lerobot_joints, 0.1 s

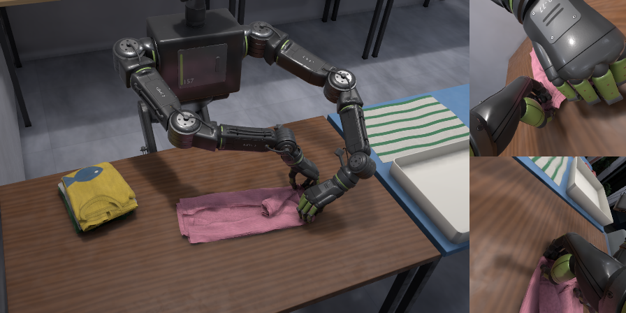R joints 77 -12 -93 61 80 -54 -8, 445 224 16, 2 -13 -99, 17 98 -13, 19, tips 16 33 122, 21 65 124, 4 69 125, -12 66 122, -28 69 110. L joints 80 37 -98 55 137 -68 -97, 561 205 17, 7 -12 -99, 13 99 -11, 19, tips 16 -34 122, 21 -67 124, 4 -69 124, -12 -68 122, -28 -70 109. Torso joints 334. Base. Camera 1363 -425 1138, -67 30 -68, 36 93 6
{"right_j1.pos": 76.5, "right_j2.pos": -12.3, "right_j3.pos": -92.6, "right_j4.pos": 60.7, "right_j5.pos": 79.8, "right_j6.pos": -53.9, "right_j7.pos": -7.8, "right_grip.pos": 19, "right_thumb_x.pos": 15.9, "right_thumb_y.pos": 33.4, "right_thumb_z.pos": 121.9, "right_index_x.pos": 20.7, "right_index_y.pos": 64.8, "right_index_z.pos": 124.1, "right_middle_x.pos": 3.9, "right_middle_y.pos": 69.3, "right_middle_z.pos": 124.6, "right_ring_x.pos": -12.5, "right_ring_y.pos": 66.4, "right_ring_z.pos": 121.6, "right_little_x.pos": -27.9, "right_little_y.pos": 68.7, "right_little_z.pos": 109.7, "left_j1.pos": 79.8, "left_j2.pos": 37.1, "left_j3.pos": -97.6, "left_j4.pos": 54.6, "left_j5.pos": 136.7, "left_j6.pos": -67.7, "left_j7.pos": -96.9, "left_grip.pos": 20, "left_thumb_x.pos": 16.4, "left_thumb_y.pos": -33.9, "left_thumb_z.pos": 121.8, "left_index_x.pos": 20.8, "left_index_y.pos": -67.4, "left_index_z.pos": 124.1, "left_middle_x.pos": 4.2, "left_middle_y.pos": -68.7, "left_middle_z.pos": 124.0, "left_ring_x.pos": -12.4, "left_ring_y.pos": -67.5, "left_ring_z.pos": 121.7, "left_little_x.pos": -27.9, "left_little_y.pos": -69.5, "left_little_z.pos": 109.4, "t1.pos": 334.0, "forward.pos": 0.0, "left.pos": 0.0, "turn_left.pos": 0.0}

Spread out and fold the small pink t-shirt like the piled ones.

{"right_j1.pos": 76.7, "right_j2.pos": -12.6, "right_j3.pos": -92.7, "right_j4.pos": 60.4, "right_j5.pos": 79.9, "right_j6.pos": -54.6, "right_j7.pos": -7.9, "right_grip.pos": 13, "right_thumb_x.pos": 15.9, "right_thumb_y.pos": 37.3, "right_thumb_z.pos": 121.9, "right_index_x.pos": 20.7, "right_index_y.pos": 61.4, "right_index_z.pos": 124.2, "right_middle_x.pos": 3.9, "right_middle_y.pos": 66.4, "right_middle_z.pos": 124.6, "right_ring_x.pos": -12.5, "right_ring_y.pos": 63.4, "right_ring_z.pos": 121.6, "right_little_x.pos": -27.9, "right_little_y.pos": 65.7, "right_little_z.pos": 109.7, "left_j1.pos": 79.6, "left_j2.pos": 37.3, "left_j3.pos": -97.4, "left_j4.pos": 55.1, "left_j5.pos": 136.9, "left_j6.pos": -67.4, "left_j7.pos": -96.9, "left_grip.pos": 15, "left_thumb_x.pos": 16.3, "left_thumb_y.pos": -36.7, "left_thumb_z.pos": 121.8, "left_index_x.pos": 20.8, "left_index_y.pos": -64.5, "left_index_z.pos": 124.1, "left_middle_x.pos": 4.2, "left_middle_y.pos": -65.7, "left_middle_z.pos": 124.0, "left_ring_x.pos": -12.4, "left_ring_y.pos": -64.5, "left_ring_z.pos": 121.7, "left_little_x.pos": -27.9, "left_little_y.pos": -67.5, "left_little_z.pos": 109.4, "t1.pos": 334.0, "forward.pos": 0.0, "left.pos": 0.0, "turn_left.pos": 0.0}
